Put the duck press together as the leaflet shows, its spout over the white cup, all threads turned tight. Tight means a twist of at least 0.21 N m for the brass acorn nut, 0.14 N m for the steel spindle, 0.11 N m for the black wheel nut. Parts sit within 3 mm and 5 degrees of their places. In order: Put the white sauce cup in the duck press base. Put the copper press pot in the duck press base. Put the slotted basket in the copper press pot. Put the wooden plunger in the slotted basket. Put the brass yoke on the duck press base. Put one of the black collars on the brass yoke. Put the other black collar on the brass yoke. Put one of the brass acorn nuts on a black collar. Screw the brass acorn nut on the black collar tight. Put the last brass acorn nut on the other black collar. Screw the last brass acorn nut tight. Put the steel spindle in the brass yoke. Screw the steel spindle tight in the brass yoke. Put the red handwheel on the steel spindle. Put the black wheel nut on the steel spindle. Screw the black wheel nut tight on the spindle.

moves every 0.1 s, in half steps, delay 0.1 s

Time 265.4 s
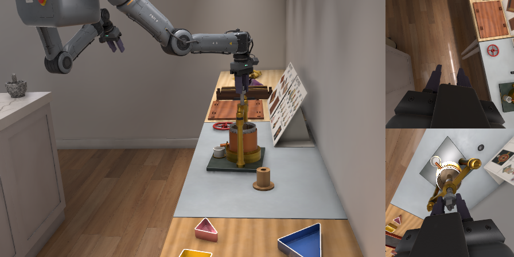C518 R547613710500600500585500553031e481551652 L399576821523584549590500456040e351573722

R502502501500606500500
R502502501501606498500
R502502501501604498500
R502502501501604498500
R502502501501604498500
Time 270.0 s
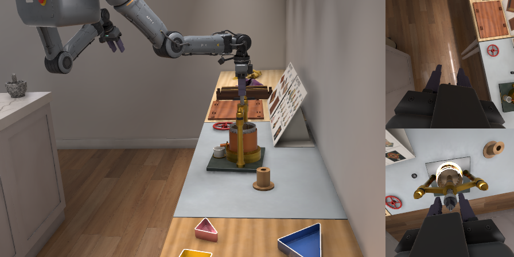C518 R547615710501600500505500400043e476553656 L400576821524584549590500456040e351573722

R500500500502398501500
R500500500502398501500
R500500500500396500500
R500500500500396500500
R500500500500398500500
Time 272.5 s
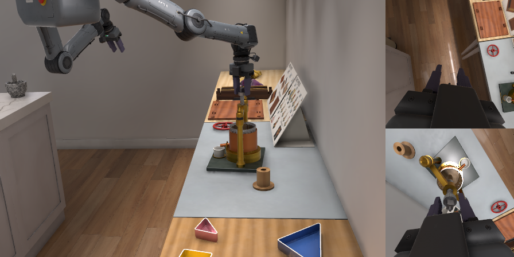C518 R547616710501600500423500564043e496535652 L400576821523584549590500456040e351573722

hold
hold
R500500500500500500465
hold
hold
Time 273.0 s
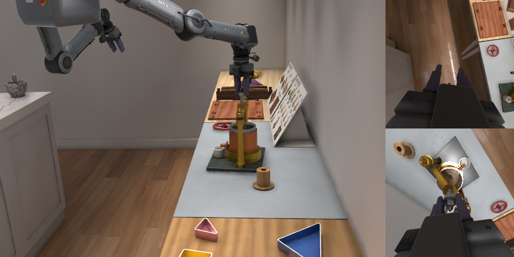C518 R547616710501600500423500564031e496535652 L400576821523584549590500456040e351573722

R502500501500524500500
R502500501500566500500e489518498
R502500501500596500500
R502500501502604501500
R502500501500604500500
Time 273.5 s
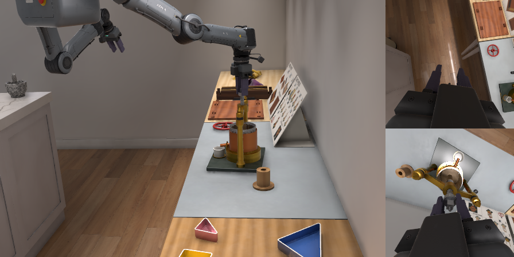C518 R547616710500600500466500594031e494539652 L399576821523584549590500456040e351573722

R502500501501604498500e470534498
R502500501501604498500
R502500501501606498500
R502500501503606500500
R502500501503604500500
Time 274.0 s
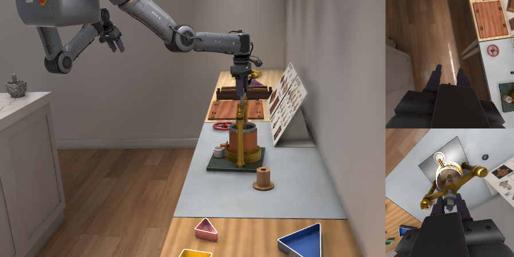C518 R547616710500600500562500579031e487547652 L399576821523584549590500456040e351573722

R502500501501604498500
R502500501501604498500
R502500501501604498500
R502500501501604498500
R502500501501602498500
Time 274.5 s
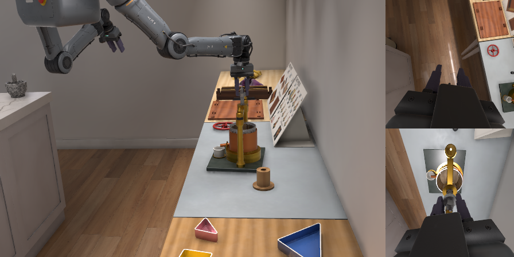C518 R547617710500600500600500490031e480552652 L399576821523584549590500457040e351573722

R502500501501602498500
R502500501501604498500
R502500501501604498500
R502500501501604498500
R502500501500604500500
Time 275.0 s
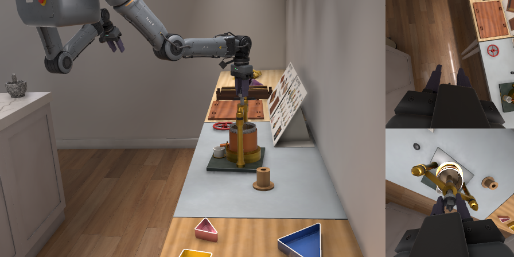C518 R547617710500600500546500411031e476554654 L400576821523584549590500456040e351573722

R502500501500602500500
R502500501500604500500
R502500501500604500500
R502500501500604500500
R503500500500604500500
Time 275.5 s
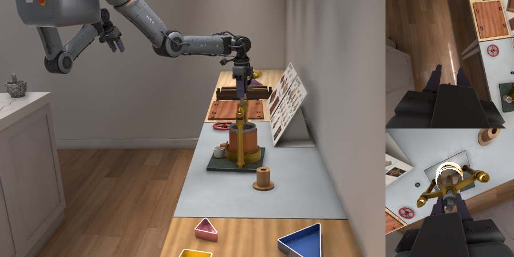C518 R547617710500600500441500419031e476550661 L400576821523584549590500457040e351573722

R503500500500602500500
R503500500500602500500
R503500500500604500500
R503500500500604500500
R503500500500604500500
